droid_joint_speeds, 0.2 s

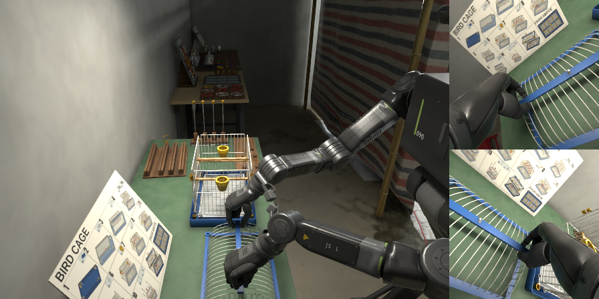R joints 45 -2 -40 66 4 -73 40, 601 -8 74, 0 0 -100, 100 -1 0, 1, tips 15 36 124, 16 60 125, 7 44 70, -10 40 62, -21 40 56. L joints 57 36 -65 77 39 -58 43, 606 222 76, 0 0 -100, -100 1 0, 2, tips 15 -34 124, 16 -58 126, 6 -44 68, -10 -40 60, -21 -39 54. Torso joints 380. Base. Camera 635 817 752, 0 -90 -44, -100 1 -2

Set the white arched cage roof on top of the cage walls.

[0.00, 0.00, 0.00, 0.00, 0.00, 0.00, 0.00, 1.00, 0.000, 0.000, 0.000, 0.000, 0.000, 0.000, 0.000, 0.001, -0.013, 0.000, 0.000, -0.013, -0.001, 0.000, -0.006, 0.00, 0.00, 0.00, 0.00, 0.00, 0.00, 0.00, 1.00, 0.000, 0.000, 0.000, 0.000, 0.000, 0.000, 0.000, 0.000, -0.007, 0.000, -0.002, -0.007, -0.001, -0.005, -0.007, 0.000, 0.000, 0.000, 0.00]
